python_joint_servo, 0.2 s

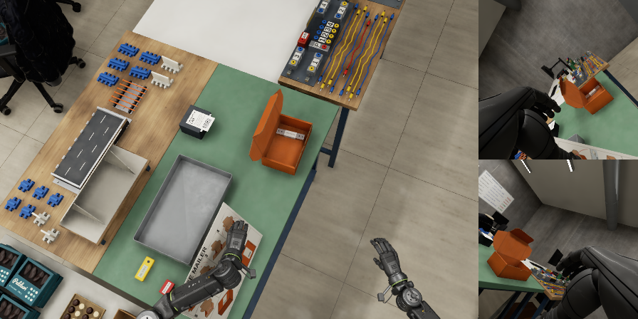R joints -11 71 -8 127 -13 -15 85, 498 -254 213, 63 34 -69, 68 18 71, 66, tips 13 0 105, 18 79 105, 3 79 105, -11 79 102, -23 80 90. L joints 68 68 -54 134 44 -71 54, 508 218 328, 41 0 -91, -90 18 -40, 64, tips 13 -1 105, 18 -77 105, 3 -77 105, -10 -78 102, -22 -76 91. Torso joints 784. Base. Camera 108 86 1853, 41 9 -91, 5 -100 -8
right.servo_j([-0.190, 1.241, -0.146, 2.212, -0.231, -0.259, 1.481])
right.gripper.move(0.066)
right.move_thumb(0.013, 0.000, 0.105)
right.move_index(0.018, 0.079, 0.105)
right.move_middle(0.003, 0.079, 0.105)
right.move_ring(-0.011, 0.079, 0.102)
right.move_little(-0.023, 0.080, 0.090)
left.servo_j([1.181, 1.186, -0.950, 2.339, 0.761, -1.242, 0.934])
left.gripper.move(0.064)
left.move_thumb(0.013, -0.001, 0.105)
left.move_index(0.018, -0.077, 0.105)
left.move_middle(0.003, -0.077, 0.105)
left.move_ring(-0.010, -0.078, 0.102)
left.move_little(-0.022, -0.076, 0.091)
torso.move(0.784)
base.move(0.000, 0.000, 0.000)

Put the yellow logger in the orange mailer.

right.servo_j([-0.184, 1.241, -0.151, 2.210, -0.230, -0.259, 1.481])
right.move_index(0.018, 0.078, 0.105)
right.move_middle(0.004, 0.079, 0.105)
right.move_ring(-0.010, 0.080, 0.102)
right.move_little(-0.023, 0.079, 0.090)
left.servo_j([1.181, 1.184, -0.951, 2.336, 0.761, -1.242, 0.933])
left.move_thumb(0.013, 0.000, 0.105)
left.move_index(0.018, -0.078, 0.105)
left.move_little(-0.024, -0.079, 0.090)
base.move(-0.035, 0.030, -0.021)
